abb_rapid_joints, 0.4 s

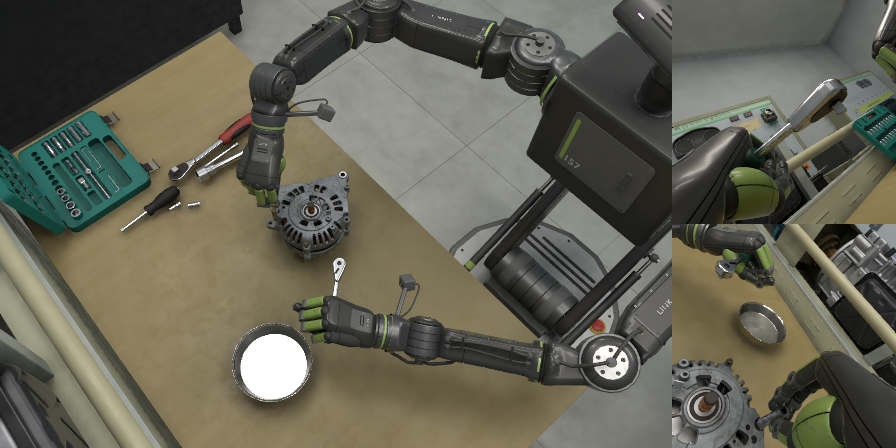R joints 85 69 -75 82 104 -62 -26, 548 -382 910, 5 6 -100, 81 58 8, 1, tips 15 38 124, 24 56 126, 6 52 125, -10 43 56, -22 42 51. L joints 70 6 -86 61 99 20 -29, 663 -166 905, 63 -63 -46, -30 35 -89, 0, tips 24 -67 106, 21 -45 62, 6 -40 64, -10 -39 62, -18 -34 50. Torso joints 298. Camera 855 181 1968, -30 -37 -88, -76 65 -1
T_ROB_R: MoveAbsJ [85.3,68.6,-75.3,81.9,104.2,-62.2,-25.5], vmax, fine, tool0;
T_ROB_R: g_MoveTo 0.8;
T_ROB_R: Set_thumb [14.7,38.3,123.7];
T_ROB_R: Set_index [23.9,55.9,125.9];
T_ROB_R: Set_middle [6.4,52.3,124.9];
T_ROB_R: Set_ring [-10.4,42.9,55.8];
T_ROB_R: Set_little [-22.0,41.8,51.2];
T_ROB_L: MoveAbsJ [70.5,6.2,-86.3,61.0,99.1,20.1,-28.9], vmax, fine, tool0;
T_ROB_L: g_MoveTo 0.0;
T_ROB_L: Set_thumb [24.3,-67.0,105.9];
T_ROB_L: Set_index [21.2,-45.2,62.1];
T_ROB_L: Set_middle [5.6,-40.2,63.8];
T_ROB_L: Set_ring [-10.1,-38.7,61.5];
T_ROB_L: Set_little [-17.8,-33.7,49.5];
Set_torso [297.6];

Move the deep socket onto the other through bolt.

T_ROB_R: MoveAbsJ [86.0,68.9,-78.0,81.9,105.2,-60.4,-26.3], vmax, fine, tool0;
T_ROB_R: g_MoveTo 0.0;
T_ROB_R: Set_thumb [16.1,48.2,120.6];
T_ROB_R: Set_index [21.8,46.5,122.3];
T_ROB_R: Set_middle [6.4,51.2,124.8];
T_ROB_R: Set_ring [-10.5,43.2,55.4];
T_ROB_R: Set_little [-21.6,41.8,51.2];
T_ROB_L: MoveAbsJ [70.5,6.2,-86.3,61.1,99.4,19.9,-29.0], vmax, fine, tool0;
T_ROB_L: Set_thumb [25.8,-84.0,90.5];
T_ROB_L: Set_index [20.2,-40.4,60.2];
T_ROB_L: Set_middle [5.7,-40.3,63.8];
T_ROB_L: Set_ring [-11.1,-40.9,58.3];
T_ROB_L: Set_little [-16.0,-36.4,49.2];
